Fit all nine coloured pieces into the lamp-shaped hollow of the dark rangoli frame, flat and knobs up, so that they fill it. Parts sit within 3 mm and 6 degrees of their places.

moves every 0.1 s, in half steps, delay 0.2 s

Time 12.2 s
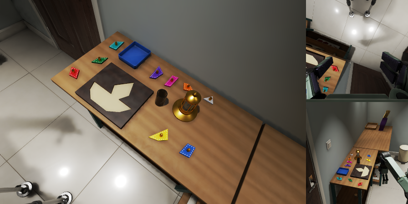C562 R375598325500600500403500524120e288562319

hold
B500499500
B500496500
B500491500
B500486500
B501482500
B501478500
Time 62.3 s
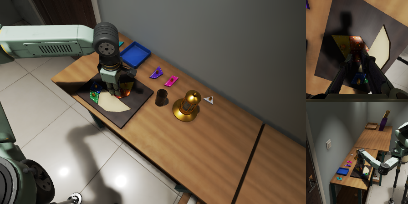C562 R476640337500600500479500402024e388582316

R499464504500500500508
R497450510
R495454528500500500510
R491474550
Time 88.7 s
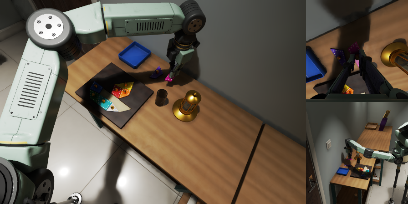C562 R534630354500600500554500416010e449571327

R394502465499432502500e388512498
R387500462497428500500e385508488
R388500461497428500500e387514482
R388498461497426500500e388504471
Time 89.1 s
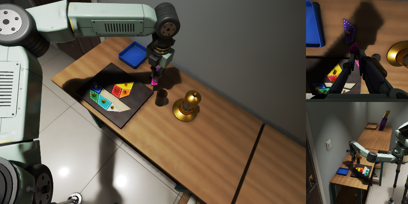C562 R514630348501600501585500447010e428570327

R387500462497426500500
R388500461498428503500e395502454
R392500462498432503500e399514452
R401502466497438500500e411506446
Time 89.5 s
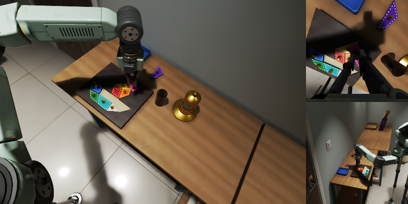C562 R489630340501600501600499499010e404570320

R417506472497446500500
R442520481499462502500
R464532489499476502500
R484532495
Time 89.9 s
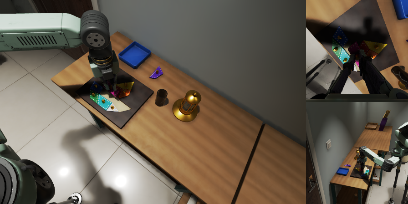C562 R470630333501600500591499541010e384572309

R494524498
R500514500500500500500
hold
hold
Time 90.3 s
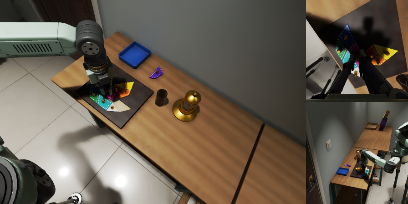C562 R467637332500600500588500547010e380573306

hold
R500498497500498500500
R500500493
hold
hold
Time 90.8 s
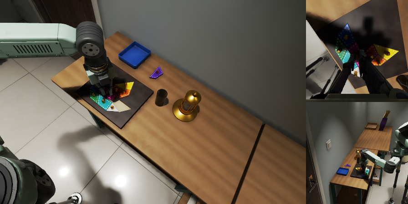C562 R467637331500600500588500548010e380573306

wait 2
R500502500
R500506500
R500510500
R500510500
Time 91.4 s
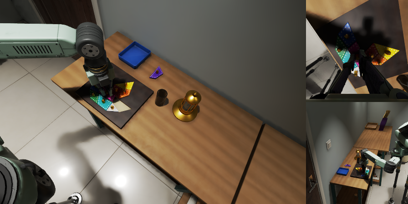C562 R467637331500600500588500548010e380573306

R499508502
R499506502
R499504502
R500502500
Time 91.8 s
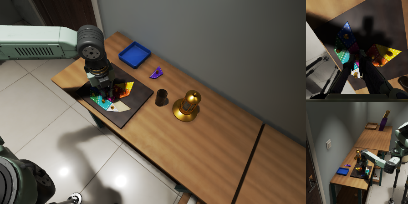C562 R467639331500600500588500548010e380574306

hold
hold
R500500500500500500513
hold
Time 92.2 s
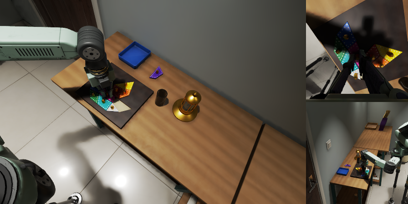C562 R467640331500600500588500548010e380574306

hold
hold
R500498500
R500486500
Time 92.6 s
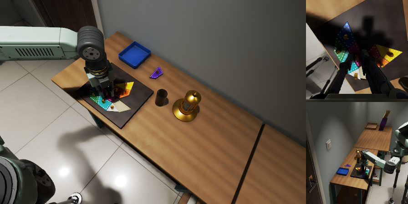C562 R467640331500600500588500548024e380574306

R502470501500500500508
R506454505
R517450510500498500510
R541466522
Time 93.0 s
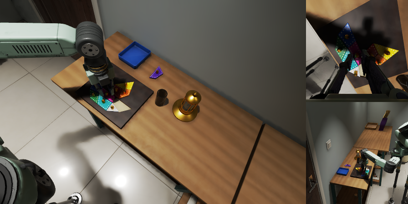C562 R467635331500600500588500548027e380573306

R563486536500498500500
R586498548500496500500
R601500555500494500500e600504563
R608500558500494500500
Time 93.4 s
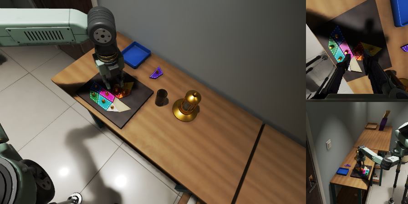C562 R477629337500600500587500549034e388569311

R612500561503494500500
R610500562503494500500
R607500560503494500500
R597502553501496498500
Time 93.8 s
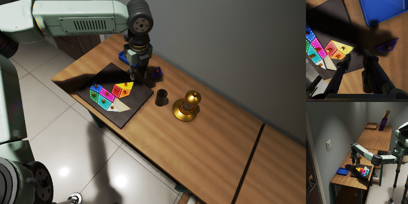C562 R501629350500600499585501553034e411570323

R583502545501496498500
R557502534
R534502522
R515500511
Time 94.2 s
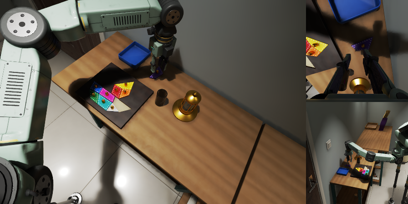C562 R520629360499600498583501556034e435572328

R505500504
hold
hold
R494510508
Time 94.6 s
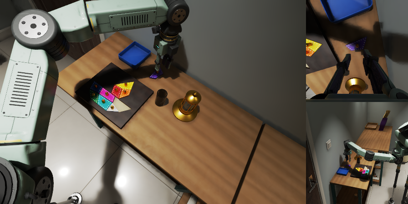C562 R523629362500600499583500556034e440573328

R489522515
R487538518500498500500
R488546516
R492546511
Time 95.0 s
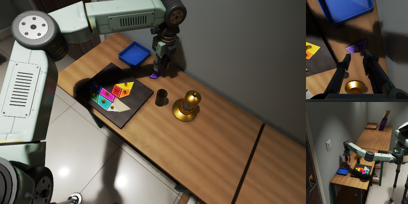C562 R522632364500600500583500556034e439574329

R495540506500500500488
R498528503
R499516502
R500508500
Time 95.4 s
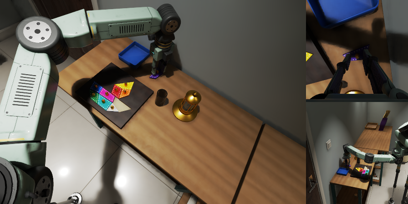C562 R520642366500600499582500557031e438579330

hold
hold
R500500500500500500484
hold
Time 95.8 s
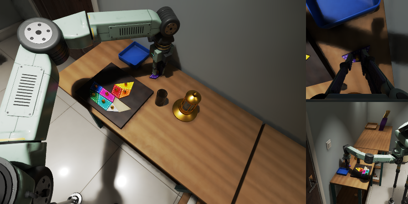C562 R520643366500600500582500557022e438580330

hold
hold
hold
hold
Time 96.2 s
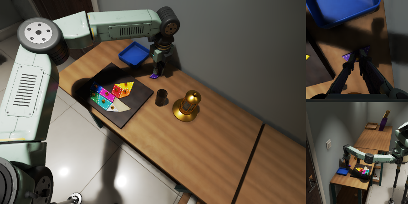C562 R520643366500600500582500557011e438580330

R500498500
R500488500
R500476500
R500462500
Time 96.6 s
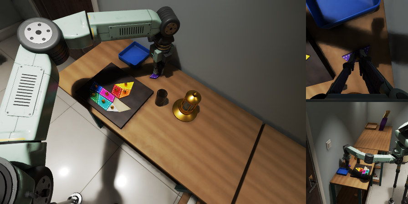C562 R520643366500600500582500557010e438580330

R500452500
R500458500
R500470500
R500484500
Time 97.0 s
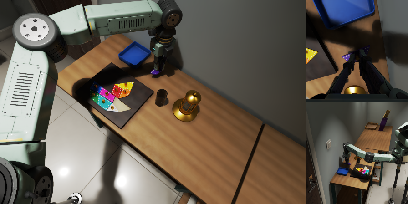C562 R520634366500600500582500557010e438576329

hold
hold
hold
R495500494500508500500
R487500483500516500500
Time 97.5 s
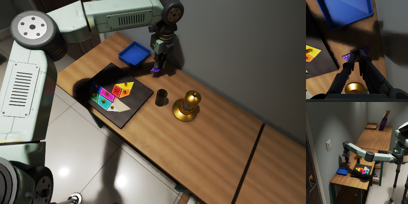C562 R520631366500600500582500557010e438574329

R473500468500532500500
R461500455500546500500
R451500442500558500500
R443500432500570500500e425506491
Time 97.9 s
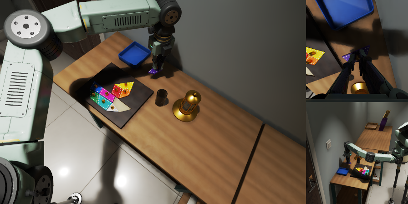C562 R517631362500600500589500545010e434574329

R440500429497572500500e427512489
R439500427496574502500e431512487
R441500428497574500500
R439500427499576502500
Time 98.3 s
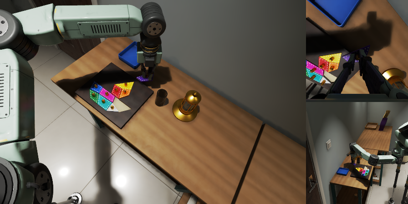C562 R506632349501600501600499498010e418574326

R438500428499574502500
R438500428499572502500
R445500433496566502500
R453504442496560502500
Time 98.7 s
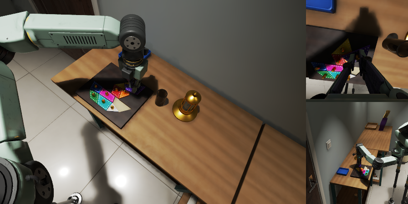C562 R493631333501600501584500446010e403577322

R466514458499544502500
R479522475499528502500
R489524487
R496522495
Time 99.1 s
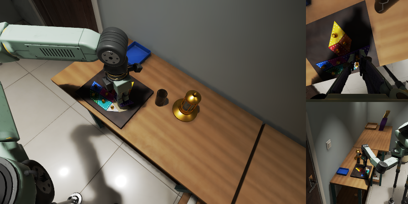C562 R482633321500600501554500416010e392581318

R500514500500500500500
R500504500
hold
hold
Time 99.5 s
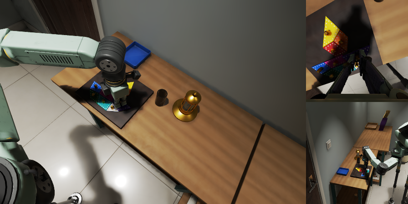C562 R481637320500600500550500413010e391583318

R502500501
R503500502500500503500
hold
hold
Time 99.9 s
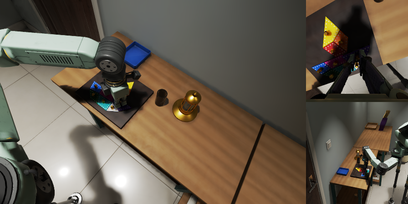C562 R481637320500600500549500413010e391583318

hold
R500502500
R500504500
R500506500
R500508500
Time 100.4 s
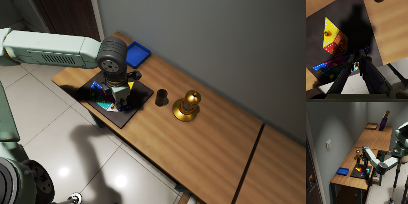C562 R481637320498600500549501413010e392583319

R500510500
R500510500
R500508500
R500506500
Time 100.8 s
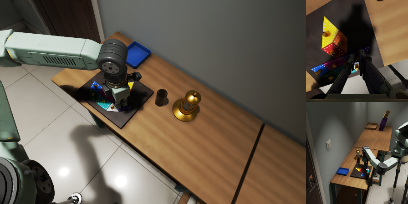C562 R482639320499600500549501413010e392584319

hold
hold
R500502500500500500513
hold
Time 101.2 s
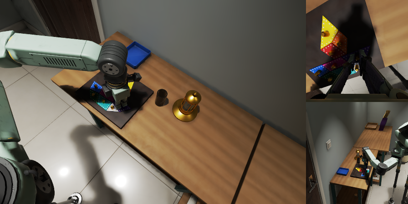C562 R481640320499600500549501413010e392584319

hold
hold
hold
hold
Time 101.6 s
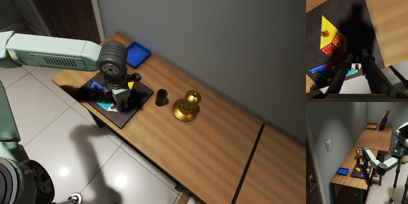C562 R482640320499600500549501413024e392585319

R500494500
R500480500e500498500
R500458500
R500434500
R499416502500500500507
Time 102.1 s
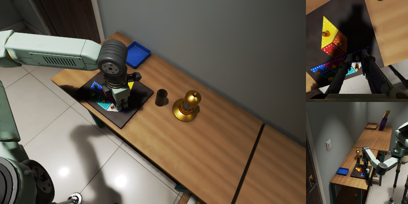C562 R482638320499600500549501413023e392584319

R497410500
R491410506498500499521
R481410513
R475420517500500500526
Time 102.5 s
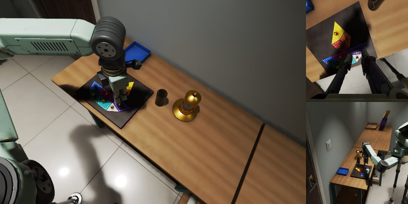C562 R481622320499600501549501413027e393576317

R477438515
R485464511
R493484507
R499496502
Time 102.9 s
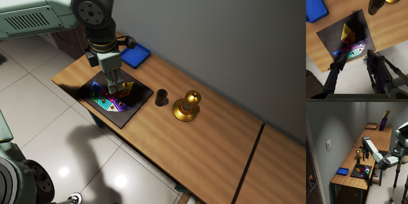C562 R477605323500600501549500413060e391570313

hold
hold
hold
hold
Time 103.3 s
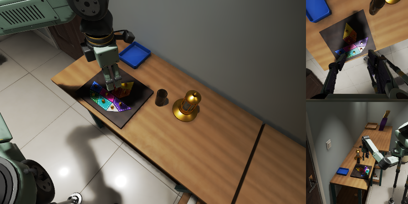C562 R476603324500600500549500413060e391569313

hold
hold
hold
hold
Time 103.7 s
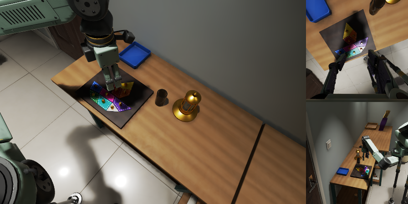C562 R476603324500600500549500413060e391569313

hold
hold
hold
hold
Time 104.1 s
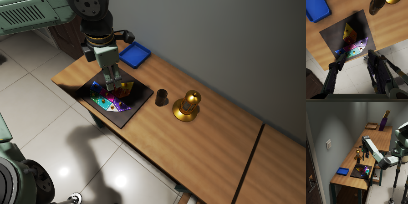C562 R476603324500600500549501413060e391569313

done
